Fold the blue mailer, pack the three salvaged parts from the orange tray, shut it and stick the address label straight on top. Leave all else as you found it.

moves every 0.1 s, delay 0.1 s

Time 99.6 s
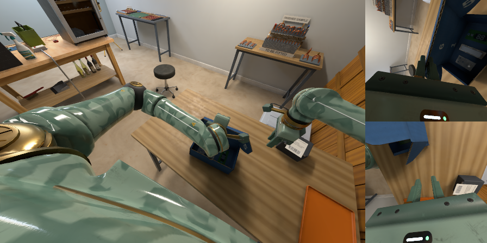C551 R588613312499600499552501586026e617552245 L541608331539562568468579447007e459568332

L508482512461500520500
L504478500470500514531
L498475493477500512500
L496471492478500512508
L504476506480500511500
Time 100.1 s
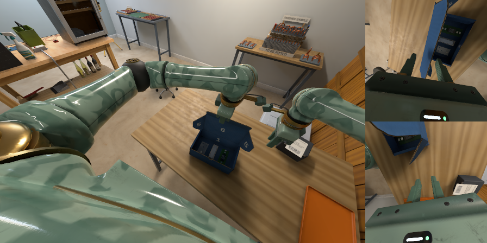C551 R588613312499600499552501586026e617552245 L543597334513596523452527417058e464552336

L516487527483500510500
L519496532487500507500
L511499519493500503500
hold
hold
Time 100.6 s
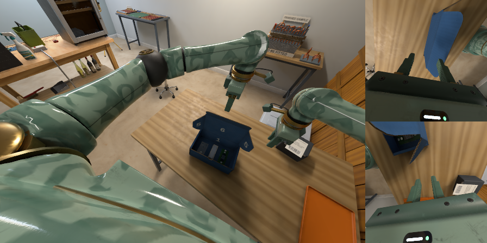C551 R587613311499600499552501586026e616552245 L549592344500600500449500414057e477544332

hold
hold
hold
hold
L499500499
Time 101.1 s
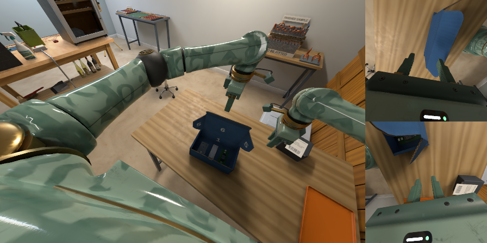C551 R587613312499600499552501586026e616552245 L549592344501600501450501414057e477545332

hold
hold
L500500500
hold
L498499497502500499500
R500500500 L496498495504499498500
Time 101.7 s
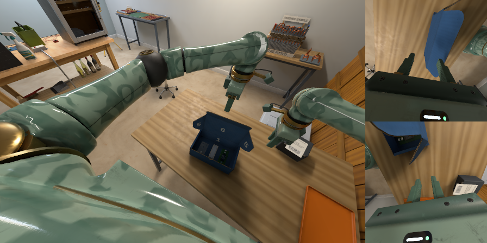C551 R588613312499600499552501586026e616552245 L549593344501600501450501414057e477545332

L494497495505499498500
R499501500 L494497495505499498500
R499501501501500499500 L497500496
R500502501 L499505499501500499503
R500502501501500500500 L501513501
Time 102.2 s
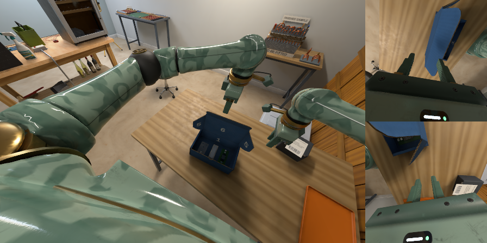C551 R588614312500600500552500586026e616553245 L547592342504600508451509413057e472545334

R500502501 L501519502500500500503
R499501501 L499517499
R499501501501500499500 L497511495500500500506
R500502501 L495508491
R500502500 L494508490500500500504
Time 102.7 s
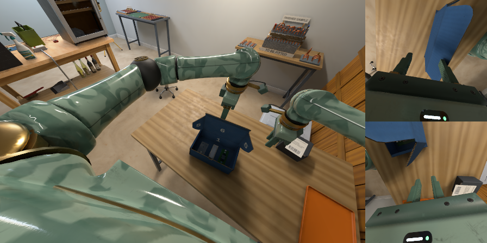C551 R587615313501600501552499586026e616553245 L546600341504600508451509413068e472549334

R500501501501500500500 L494511490
R500501501 L495516490
R500502501501500499500 L495521491
R500502501 L496524494
R499501501 L498527498
